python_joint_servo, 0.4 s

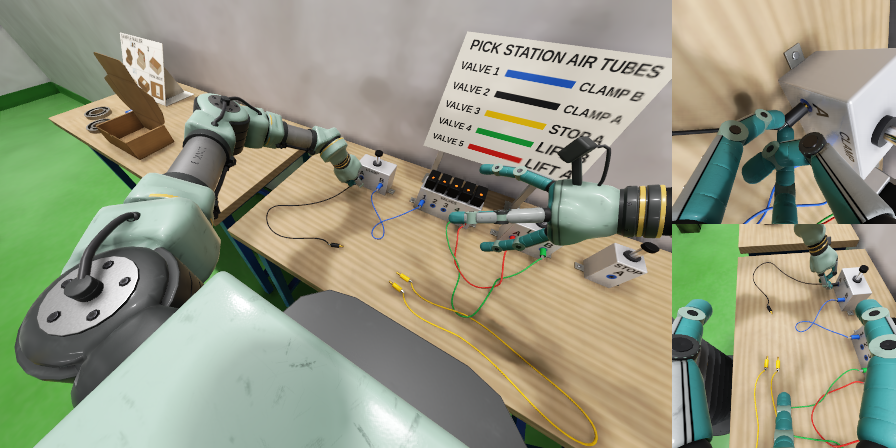R joints 60 34 -35 122 -116 95 -97, 436 -29 318, 9 81 -58, 83 -38 -40, 142, tips 0 -82 147, 71 41 147, -71 41 147. L joints 88 45 -117 78 -109 37 36, 665 319 50, 50 -15 -85, 87 9 49, 15, tips 0 -28 102, 8 -3 147, -10 -4 147. Torso joints 430. Base. Head 33 52. Camera 90 42 608, 52 33 -79, 54 -84 0
right.servo_j([1.043, 0.596, -0.605, 2.131, -2.020, 1.663, -1.690])
right.gripper.move(0.142)
right.move_thumb(0.000, -0.082, 0.147)
right.move_index(0.071, 0.041, 0.147)
right.move_middle(-0.071, 0.041, 0.147)
left.servo_j([1.543, 0.785, -2.048, 1.355, -1.910, 0.651, 0.622])
left.gripper.move(0.015)
left.move_thumb(0.000, -0.028, 0.102)
left.move_index(0.008, -0.003, 0.147)
left.move_middle(-0.010, -0.004, 0.147)
torso.move(0.430)
base.move(0.000, 0.000, 0.000)
head.move(0.569, 0.905)

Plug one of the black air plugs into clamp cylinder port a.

right.servo_j([1.042, 0.596, -0.606, 2.127, -2.019, 1.663, -1.694])
left.servo_j([1.538, 0.759, -2.034, 1.294, -1.847, 0.660, 0.548])
left.gripper.move(0.003)
left.move_index(-0.005, 0.000, 0.140)
left.move_middle(0.002, -0.003, 0.141)
